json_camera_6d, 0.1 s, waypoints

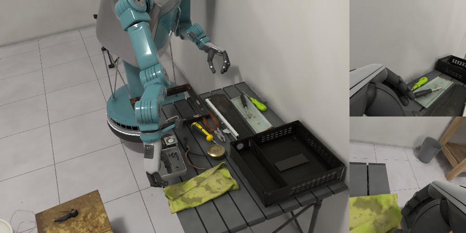R -26 188 1101, 40 62 68, -36 79 -50, 26, tips 15 26 124, 21 67 125, 5 68 126. L 189 -201 1526, -1 97 -23, -98 3 20, 20, tips 15 -29 124, 21 -64 125, 4 -64 125. Camera 906, -10 -78 -62
{"right": {"position": [-0.026, 0.188, 1.101], "rotation": [0.845, 0.043, -0.534, -0.358, 0.787, -0.503], "gripper": 0.026, "thumb": [0.015, 0.026, 0.124], "index": [0.021, 0.067, 0.125], "middle": [0.005, 0.068, 0.126]}, "left": {"position": [0.189, -0.201, 1.526], "rotation": [-0.199, -0.229, -0.953, -0.980, 0.034, 0.196], "gripper": 0.020, "thumb": [0.015, -0.029, 0.124], "index": [0.021, -0.064, 0.125], "middle": [0.004, -0.064, 0.125]}}

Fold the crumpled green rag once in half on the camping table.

{"right": {"position": [-0.009, 0.176, 1.113], "rotation": [0.965, -0.111, -0.236, -0.087, 0.715, -0.693], "gripper": 0.026, "thumb": [0.015, 0.026, 0.124], "index": [0.021, 0.067, 0.125], "middle": [0.005, 0.068, 0.126]}, "left": {"position": [0.190, -0.201, 1.526], "rotation": [-0.202, -0.227, -0.953, -0.979, 0.034, 0.200], "gripper": 0.021, "thumb": [0.015, -0.029, 0.124], "index": [0.021, -0.065, 0.125], "middle": [0.004, -0.065, 0.125]}}
